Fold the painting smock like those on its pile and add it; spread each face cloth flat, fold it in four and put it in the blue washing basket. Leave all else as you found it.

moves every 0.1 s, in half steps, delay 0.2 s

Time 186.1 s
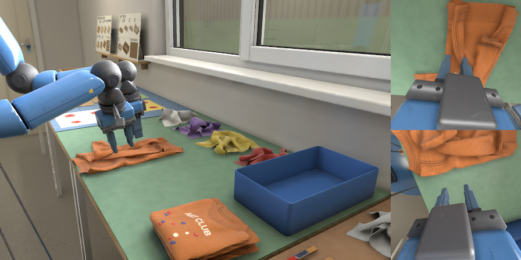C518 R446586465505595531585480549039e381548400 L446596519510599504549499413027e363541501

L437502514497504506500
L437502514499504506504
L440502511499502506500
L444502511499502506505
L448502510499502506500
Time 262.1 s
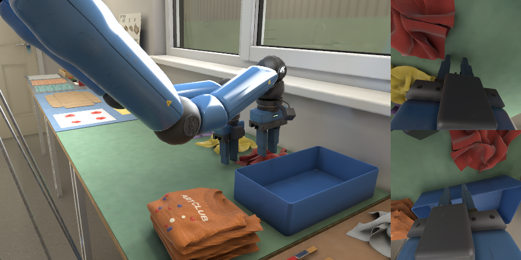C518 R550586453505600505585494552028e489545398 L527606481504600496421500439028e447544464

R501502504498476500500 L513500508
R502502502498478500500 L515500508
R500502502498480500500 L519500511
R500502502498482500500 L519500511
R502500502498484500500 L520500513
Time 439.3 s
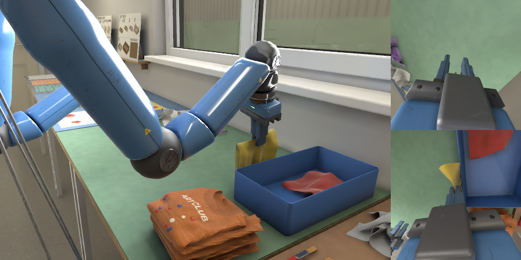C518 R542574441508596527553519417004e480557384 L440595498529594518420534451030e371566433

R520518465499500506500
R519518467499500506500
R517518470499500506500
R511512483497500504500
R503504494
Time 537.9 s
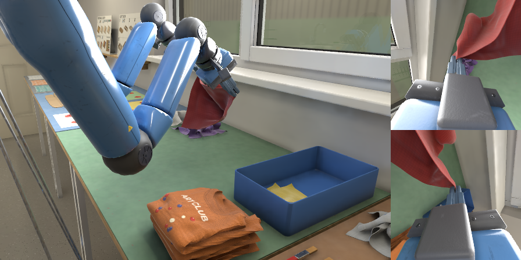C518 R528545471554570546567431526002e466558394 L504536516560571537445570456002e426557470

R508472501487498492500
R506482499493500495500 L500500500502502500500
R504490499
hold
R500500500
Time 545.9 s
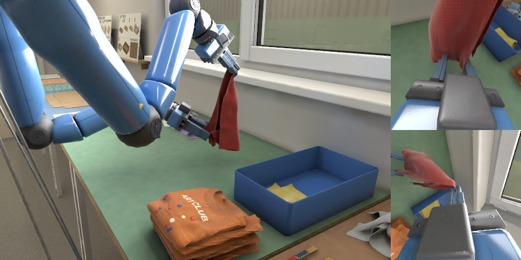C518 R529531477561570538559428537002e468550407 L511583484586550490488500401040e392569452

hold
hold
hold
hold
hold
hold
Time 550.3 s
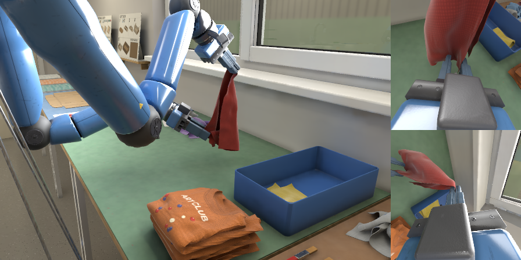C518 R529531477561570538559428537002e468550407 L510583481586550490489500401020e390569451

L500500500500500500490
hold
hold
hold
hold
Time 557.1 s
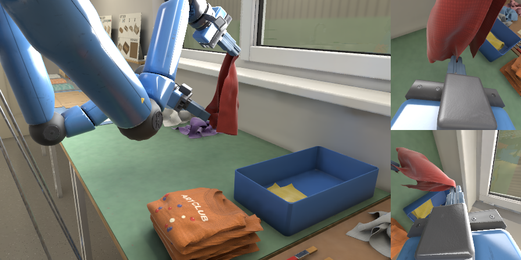C518 R528519476567562541553421533002e469547410 L510569485584552482479500402002e398568456

L502496498500500498506
R500498500
hold
hold
hold
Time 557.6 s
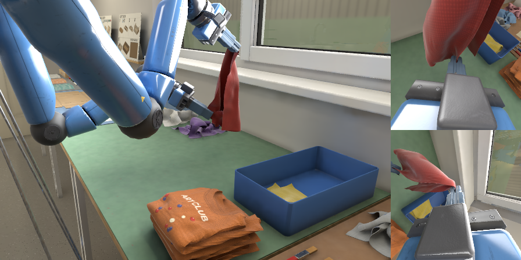C518 R528516477568560542551420531002e469547411 L512567484585550482479500402002e399568456

L500500500500500500507
hold
hold
hold
L498498500500500500507
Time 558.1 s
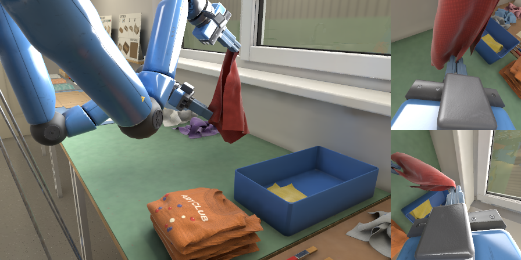C518 R528516477568560542551420531002e469547411 L512567484585550482479501402006e399568456

hold
L500500500
hold
hold
hold
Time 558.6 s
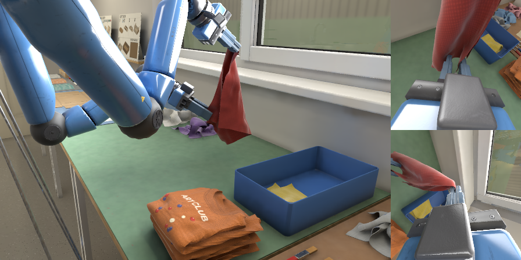C518 R528516477568560542551420531002e469547411 L512567484585550482479500402020e399568456

hold
hold
hold
hold
hold
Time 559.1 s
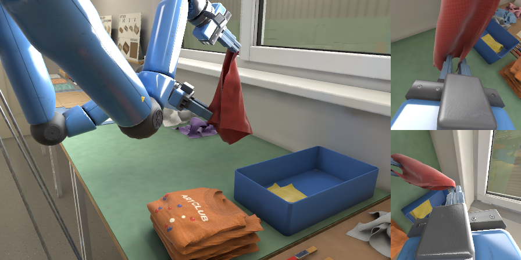C518 R528516477568560542551420531002e469547411 L512567484585550482479500402020e399568457

hold
hold
hold
hold
hold
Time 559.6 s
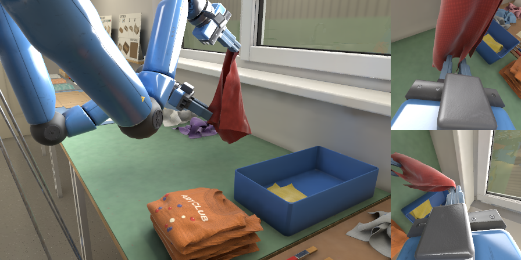C518 R528516477568560542551420531002e469547411 L512567484585550482479500402020e399568457

hold
hold
hold
hold
hold
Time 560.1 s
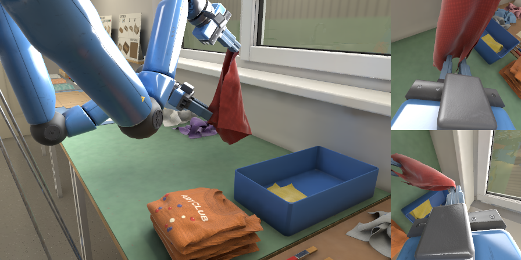C518 R528516477568560542551420531002e469547411 L512567484585550482479500402020e399568457

hold
hold
hold
hold
hold
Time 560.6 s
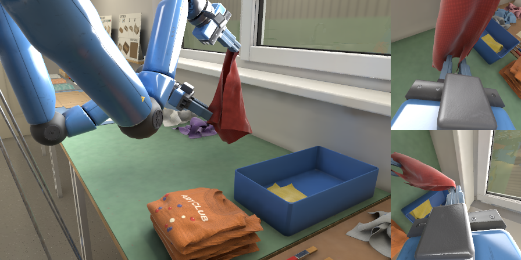C518 R528516477568560542551420531002e469547411 L512567484585550482479500402020e399568457

hold
hold
hold
hold
hold
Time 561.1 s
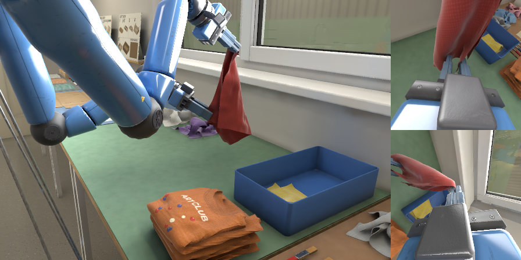C518 R528516477568560542551420531002e469547411 L512567484585550482479500402020e399568457

hold
hold
hold
hold
hold
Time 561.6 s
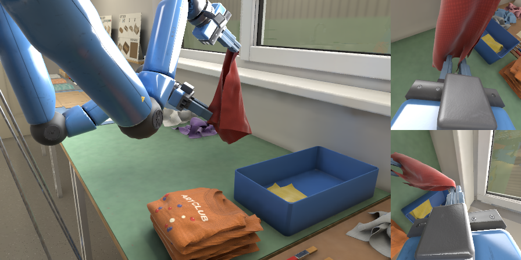C518 R528516477568560542551420531002e469547411 L512567484585550482479500402020e399568457

hold
L500500498500500500492
L499500496500500500490
L499500494500500500490
L501500494
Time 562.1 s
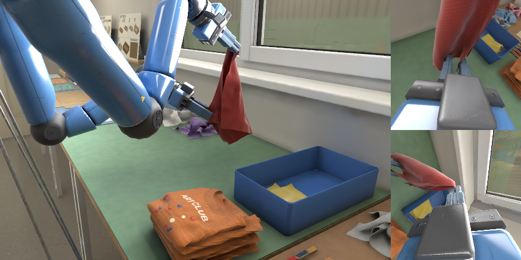C518 R528516477568560542551420531002e469547411 L512567484585550482479500402020e399568456

L501500494500502500490
hold
L500500498
hold
hold
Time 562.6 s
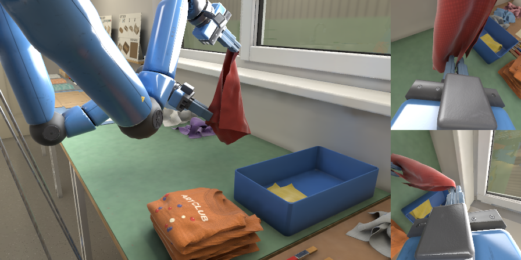C518 R528516477568560542551420531002e469547411 L512568483585550482478500402010e399568456

hold
hold
hold
hold
hold
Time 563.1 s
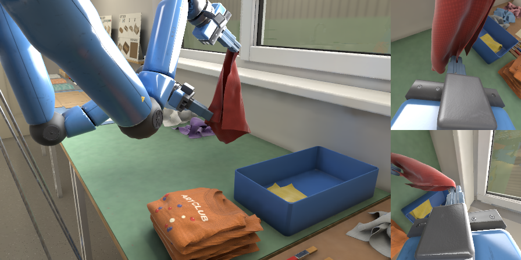C518 R528516477568560542551420531002e469547411 L512568483585550482478500402002e399568456

hold
hold
hold
hold
hold
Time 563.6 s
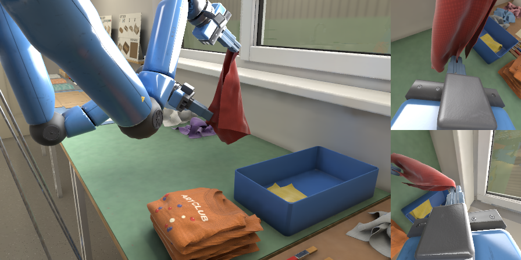C518 R528516477568560542551420531002e469547411 L512568483585550482478500402002e399568456

hold
hold
hold
hold
hold
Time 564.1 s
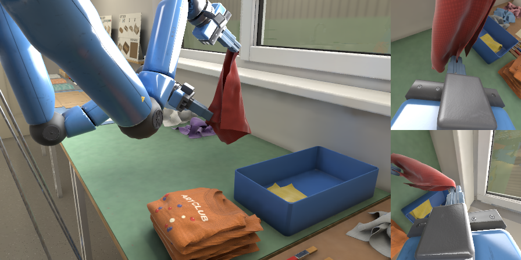C518 R528516477568560542551420531002e469547411 L512568483585550482478500402002e399568456

hold
hold
hold
hold
hold
hold
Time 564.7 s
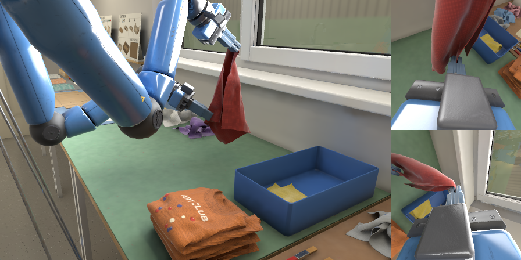C518 R528516477568560542551420531002e469547411 L512568483585550482478500402002e399568456

hold
hold
hold
hold
hold
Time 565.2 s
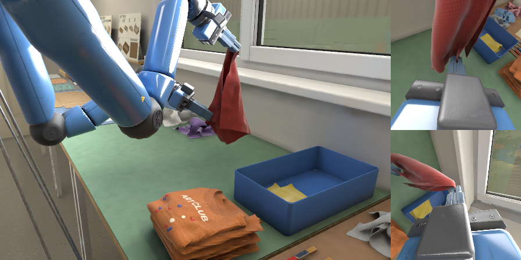C518 R528516477568560542551420531002e469547411 L512568483585550482478500402002e399568456

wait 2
L497498504502500502500
R500502498 L495496507506500503500
R500506498500500502500 L492494515510502503500
R501508496 L491494521514504504500
R503510496498500502500 L488494526517504507500
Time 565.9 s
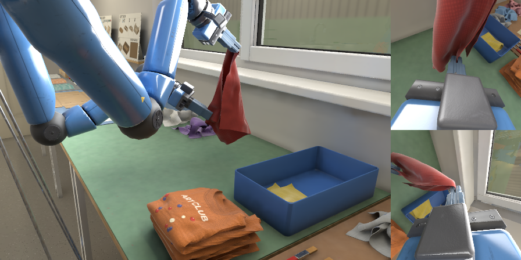C518 R529516476568560542551420532002e469547411 L512567484584552483478503402002e399568456

R503510496 L488492528519504507500
R503510496500500502500 L488490528519504507500
R501512496500500502500 L488488526519504507500
R501512496498500502500 L488488528519506507500
R503510496497500504500 L488488528519506507500
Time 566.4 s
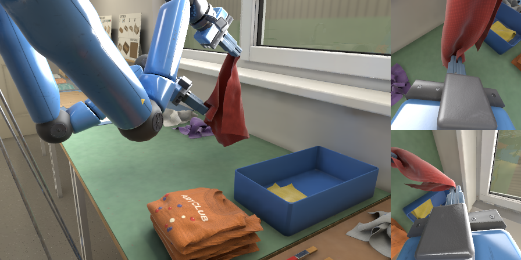C518 R529519476567562541553421532002e469548410 L509565490580558488474516405002e402567459

R503512496 L488486528521504507500
R503512494500500502500 L487486530523506508500
R503514494500500502500 L489482531523506508500
R503512494498500502500 L489482531523506508500
R501514494498500502500 L490482527523506508500
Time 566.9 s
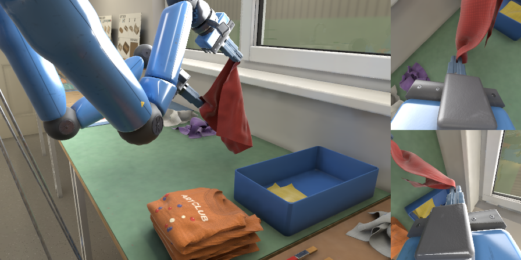C518 R530523474565564540555423533002e469549408 L505561499575566497467534412002e405566462

R501514496499500504500 L492478525525506508500
R503514496 L494478523525506508500
R503514494498500502500 L497476522523506508500
R503512494498500502500 L497474520523504508500
R503512494498500502500 L497472520523504508500
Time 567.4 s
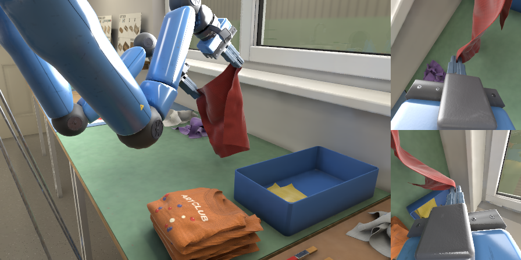C518 R531527473564566540556425534002e469550406 L503556507570571508459550424002e410564466

R503514494498500502500 L497470520523506508500
R503514494499500504500 L499470518523506510500
R503512496 L502470514521506507500
R501512496498500502500 L502472510521504507500
R501510496498500502500 L503474507519504507500
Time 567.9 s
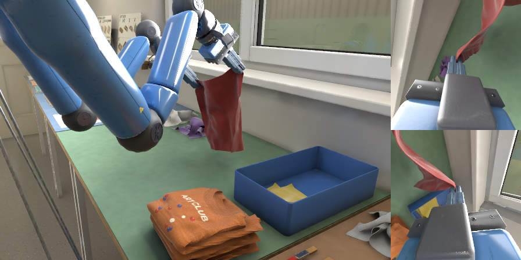C518 R531531472562568539558427535002e469551404 L502548512565573521451561438002e416562469

R501510496 L505472505519504507500
R503510494500500502500 L507472505519506507500
R503510494 L505472505519506507500
R503510496498500502500 L506474503517504505500
R500508498 L506478503516502504500
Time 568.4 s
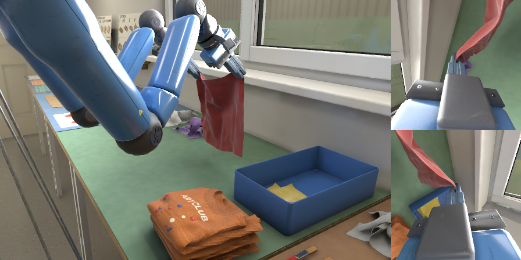C518 R532534471561570538559428536002e469552403 L504541514562572531444568453002e422559470

R500504498 L504482503512502504500
R500504498500500502500 L502488500508502503500
L500496500504502501500
hold
hold
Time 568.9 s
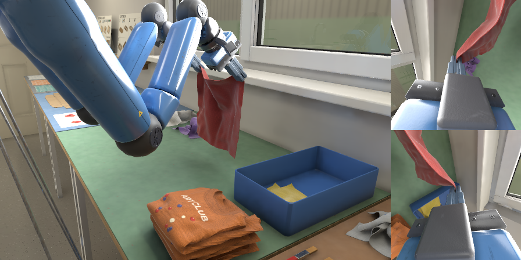C518 R532536470560571537560429537002e469553402 L505536515560571538440571462002e426557470

hold
hold
hold
hold
hold
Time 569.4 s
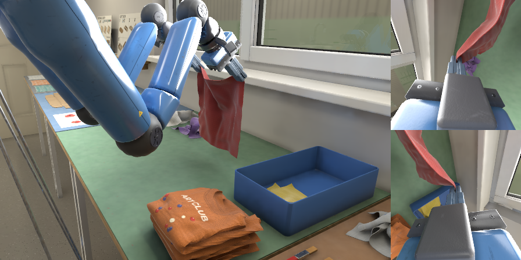C518 R532536470560571537560429537002e469553402 L505536515560570538440571463002e426557470

hold
L500498500
hold
hold
hold
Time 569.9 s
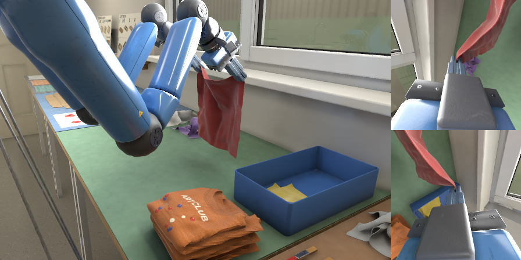C518 R532536470560571537560429537002e469553402 L505536515560571538440571463002e426557470

hold
hold
hold
R500504498 L498504502
R498510498 L493510505
R499518496 L491518509
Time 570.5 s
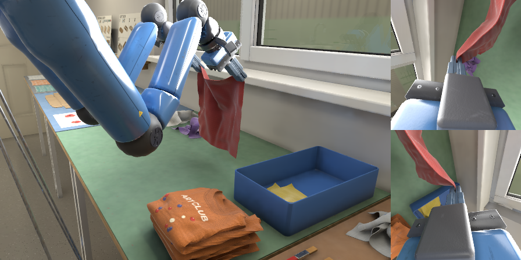C518 R532536470560571537560429537002e469553402 L505536515560570538440571463002e426557470

R499522494500498498500 L491522509
R497526493 L491526507
R495530493 L489530504
R491528495 L488530498
R487530492 L487530494
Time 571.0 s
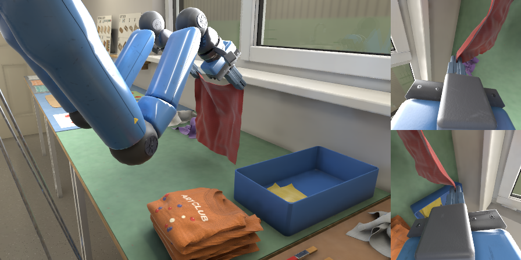C518 R532542469560570538560429537002e467556398 L503542517560571538440571463002e422560469

R482534487 L479532489
R474536484 L474536484
R469538481 L469540479
R465540478 L467540479
R463542478 L465540478
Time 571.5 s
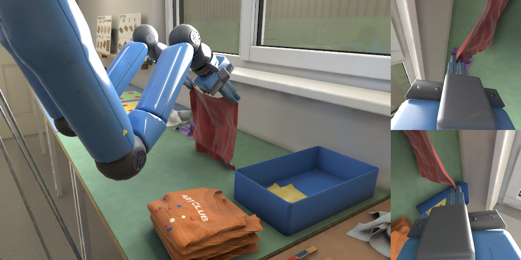C518 R528551466560570538560429537002e462561391 L498551515560571538440571463002e412564464

R463542476 L463542476
R463544476 L461544476
R463542478 L463542478
R463542478 L465542478498500502500
R465544476498500502500 L465544478
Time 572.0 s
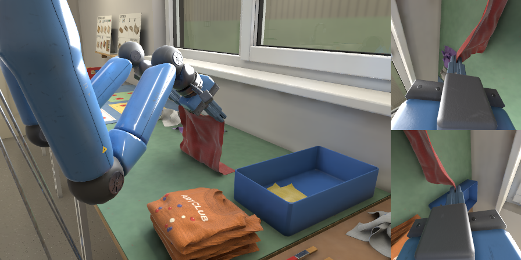C518 R517563459560570538560429537002e453566378 L487564508560570538440571463002e397568455

R465546478 L463546478
R463548478500500502500 L463546476500502502500
R461546476499500504500 L461546476
R461546476497500504500 L461548476497500504500
R461546476497500504500 L461546476
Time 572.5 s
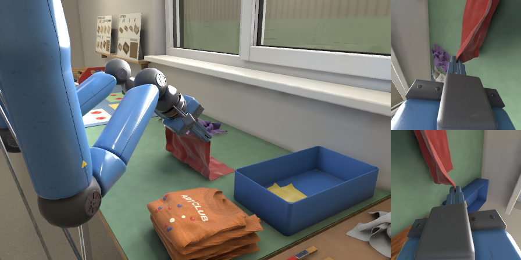C518 R507576453559572537561430538002e446569365 L477576502559572536439570462002e381569446

R461546476 L461544476499500504500
R461540476498500502500 L459540476499500504500
R459538476497500504500 L460538474498500502500
R459536476 L462536474498500502500
R460534474499500504500 L461534476497500504500
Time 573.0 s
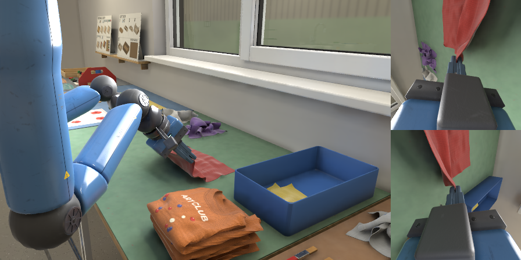C518 R496588446558574535563433539002e442569353 L466588495557574535437567461002e366566438

R462532474497500504500 L459532476
R461528476497500504500 L459528476499500504500
R463522478 L463522476
R465516478498500502500 L467516479498500502500
R469510481497498504500 L469510481498500502500
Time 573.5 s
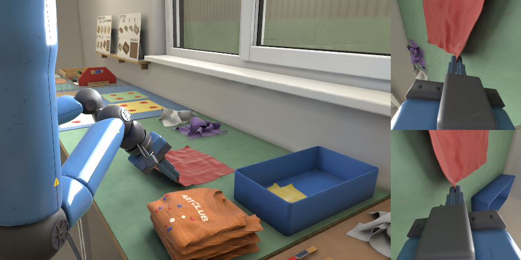C518 R485597439555576534565435540002e441568343 L455597488555576534435565460002e353561432

R470506483 L470506483
R472504484500500502500 L472504484500502502500
R476502484 L476502484
R481500489500500502500 L482500487498500502500
R487502492 L487500492
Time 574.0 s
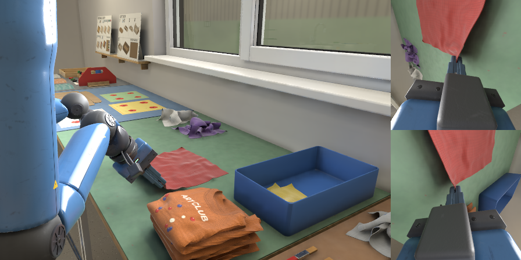C518 R476599434554577534565436541002e442567336 L446599483554577533434564459002e344556427

hold
hold
R500498500 L500500500
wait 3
R500500500498500500507 L498500500500500500510
R500502500498500500513 L498502500502500502513
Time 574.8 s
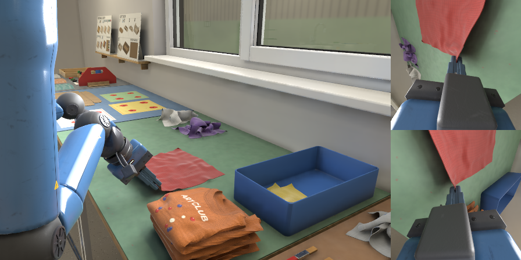C518 R474600433553578534566437541002e443566334 L444599481554578533434563459002e341554426

R498502498 L498502500
R499502496500502502513 L498502500500500502516
R499502496 L496502499
R496500497498500502500 L494502497500500502500
R492500497497500504500 L491500495497500504500
